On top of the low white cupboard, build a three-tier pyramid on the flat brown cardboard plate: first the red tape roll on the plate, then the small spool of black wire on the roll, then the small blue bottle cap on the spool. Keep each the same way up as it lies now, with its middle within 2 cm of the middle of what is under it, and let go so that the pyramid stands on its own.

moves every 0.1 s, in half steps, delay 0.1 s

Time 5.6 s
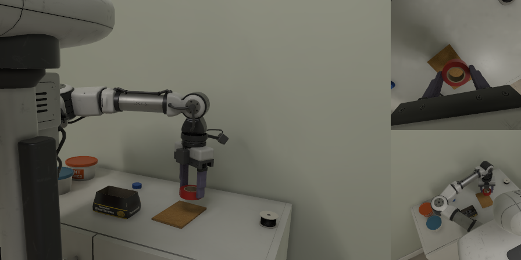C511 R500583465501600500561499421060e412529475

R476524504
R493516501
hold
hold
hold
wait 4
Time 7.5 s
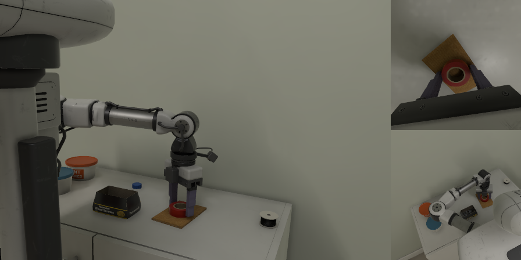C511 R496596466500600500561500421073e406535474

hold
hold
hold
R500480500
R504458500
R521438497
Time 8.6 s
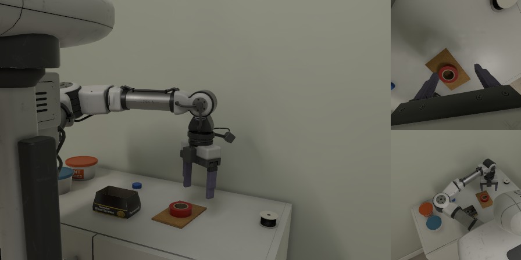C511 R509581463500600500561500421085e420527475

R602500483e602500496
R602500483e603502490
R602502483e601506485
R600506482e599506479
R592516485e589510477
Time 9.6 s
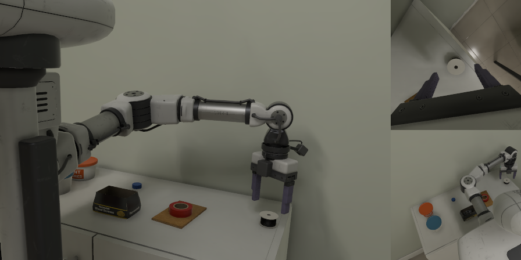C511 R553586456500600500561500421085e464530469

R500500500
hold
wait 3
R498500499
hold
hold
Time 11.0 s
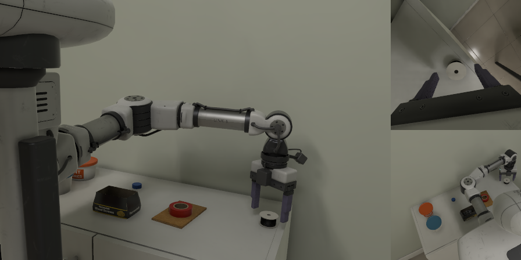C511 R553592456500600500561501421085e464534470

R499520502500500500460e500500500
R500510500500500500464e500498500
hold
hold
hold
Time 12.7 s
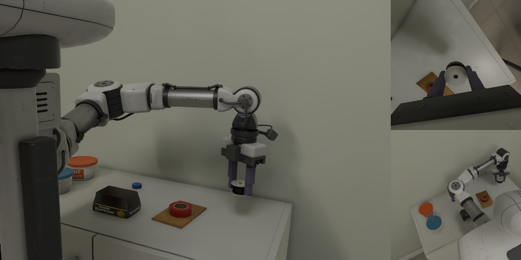C511 R530577459500600501561500421047e441525474

R396502516498500499500e393502501
R396504516e391506496
R404510515e402512492
R415518514499500502500e414514489
R443524508
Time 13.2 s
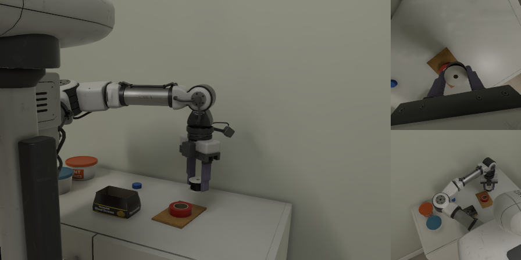C511 R504578464501600500561500421047e414526474

R469526505
R490518502
R497506501
hold
hold
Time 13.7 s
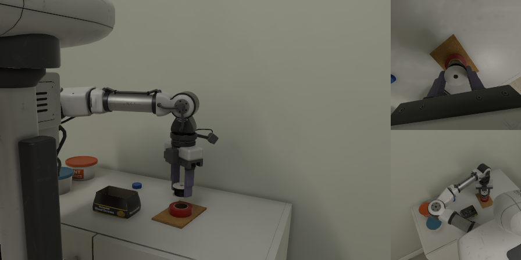C511 R495583465500600500561500421047e405529473

R499514502
R499528502
R499534502
R500530500
R500522500
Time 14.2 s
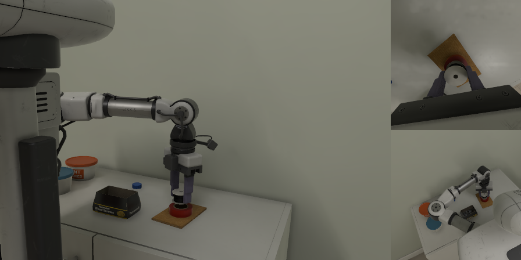C511 R495588465500600500561500421047e405532474

R500516500500500500526
hold
hold
hold
hold
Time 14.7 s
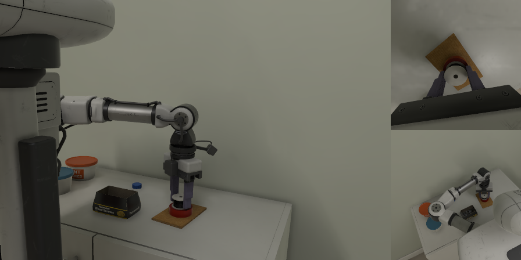C511 R495591465500600500561500421055e405534474

hold
hold
hold
R500480500
R498458504e501470494
R482442523e486468489
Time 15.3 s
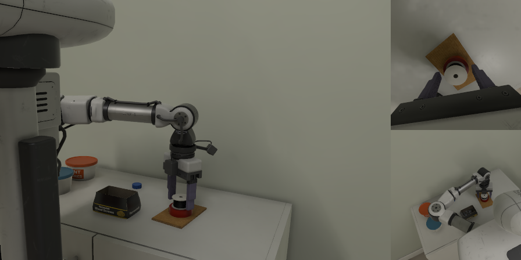C511 R495590465500600500561500421073e405533474

R465440545500500500493
R448458566
R439478579
R435494584e447508481
R434498586e454502480
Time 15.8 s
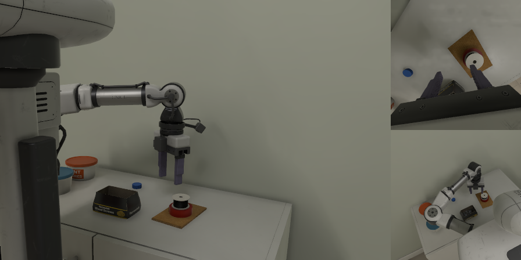C511 R485578478500600500561500421066e396529470

R432500585
R432502585
R434508586
R436516582e479514492
R444536569e483518494
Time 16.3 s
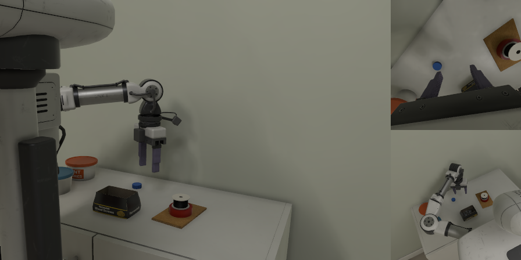C511 R468578500500600500561499421066e385533466

R458552555e485522495
R475554532e490524497
R491540514502500501500e496520500
R496520503
R500508500
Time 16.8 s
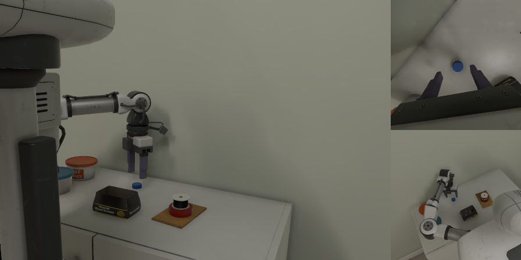C511 R458589512500600500561500421066e382538465

hold
hold
hold
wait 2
R502498501
hold
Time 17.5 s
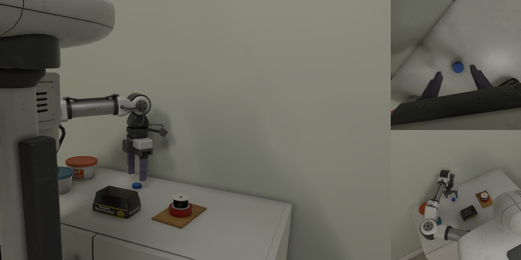C511 R458590512500600500561500421066e382539465

hold
hold
R500512496
R502522492
R502528492
R502528496500500500460
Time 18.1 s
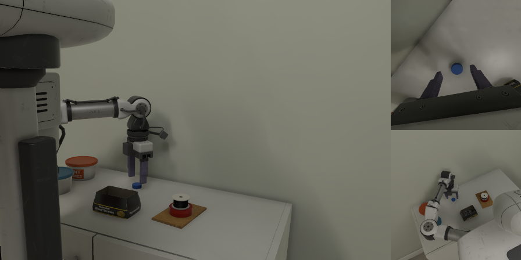C511 R459593511500600500561500421066e382540465

R501522498
R501516498
R500508500
hold
hold
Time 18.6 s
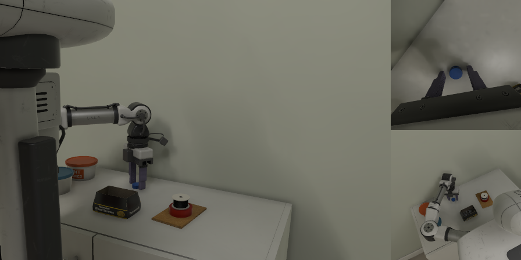C511 R459597511500600500561500421045e381543465

R500500500
hold
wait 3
R500478500500500500505
R501452498e503472499
R504422495e505454498
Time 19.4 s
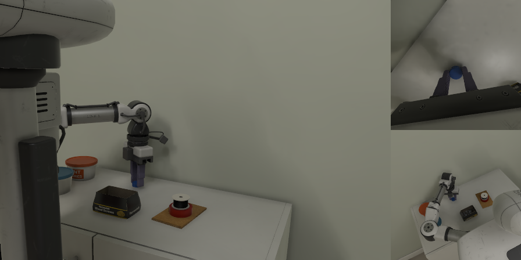C511 R459594511500600500561500421030e382542465

R511404486e508448497
R527406467498500499500e515452501
R544424446e521458503
R559452429
R567476417
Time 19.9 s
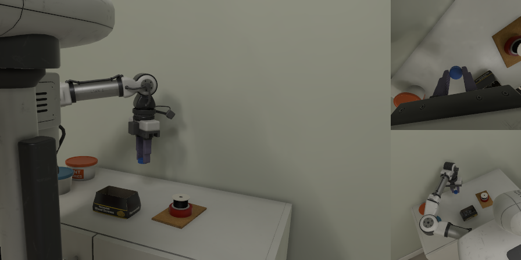C511 R466573502500600500561500421030e384530465

R572492413e535486515
R571498414e540484515
R572500413e546482516
R571504414
R567510417
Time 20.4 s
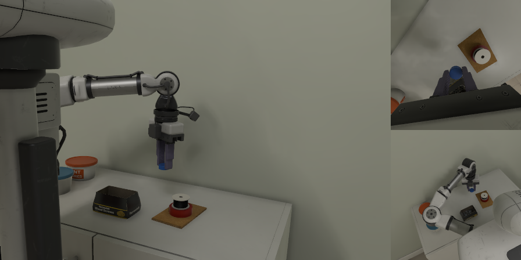C511 R484571480500600500561500421030e394525468

R559518424
R541524449
R522526473e522500506
R510518489e508498502
Re502500501
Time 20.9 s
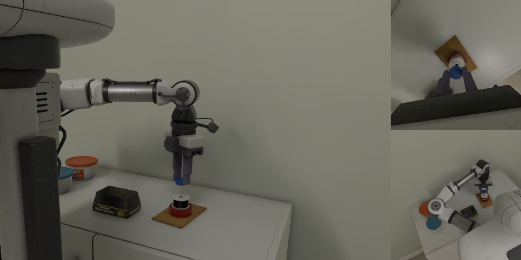C511 R495576466500600500561500421030e405525472

hold
hold
hold
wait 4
R498516499
R498530499502500501500
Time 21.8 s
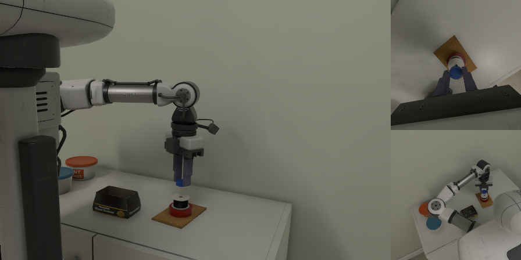C511 R496577466500600500561500421030e406525472

R498536499
R500532500
R500524500
R500516500500500500524
R500508500
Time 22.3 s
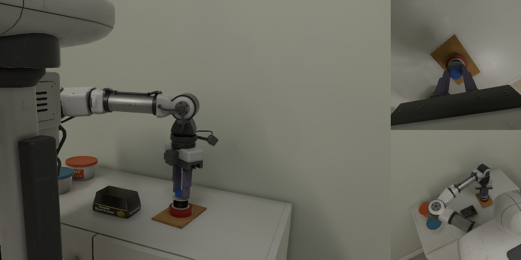C511 R495584466500600500561500421030e406529473

R500504500
hold
hold
hold
hold
hold
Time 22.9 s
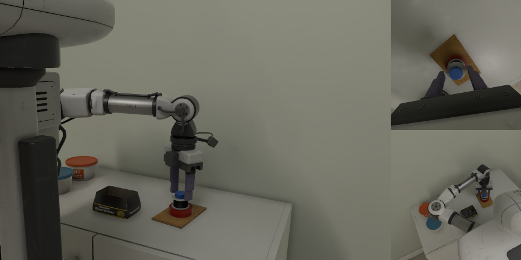C511 R495585466500600500561500421054e406529473

R500480500500500500540
R500458500500500500540
R500432500500500500540e500464491
R499414502500500500540e502454487
R500408500500500500538e503456488
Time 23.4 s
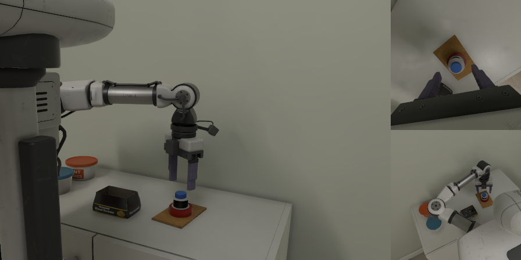C511 R495575466500600500561500421079e406526472

R500416500e505462489
R500438500e506472492
R500458500e505480494
R502480501
R500494500
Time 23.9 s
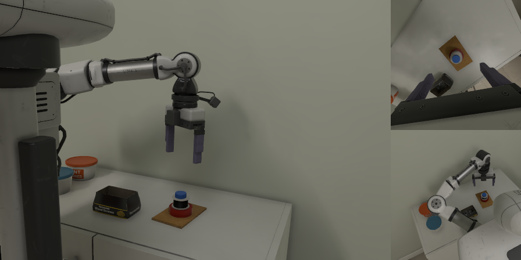C511 R495558466500600500561500421110e407517470

hold
hold
hold
hold
hold
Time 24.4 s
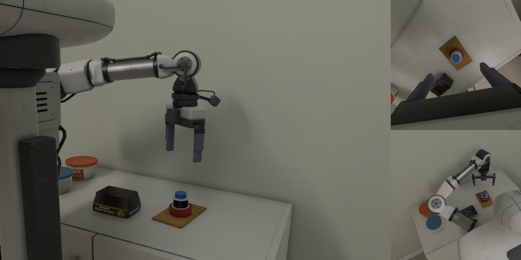C511 R495558466500600500561500421110e407516470

hold
hold
hold
hold
hold
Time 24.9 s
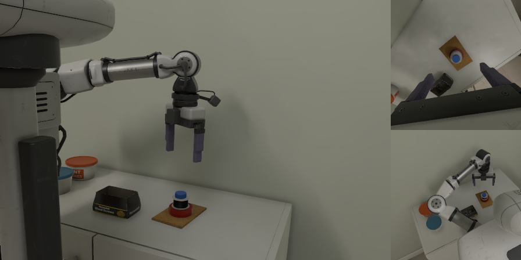C511 R495558466500600500561500421110e407516470

done
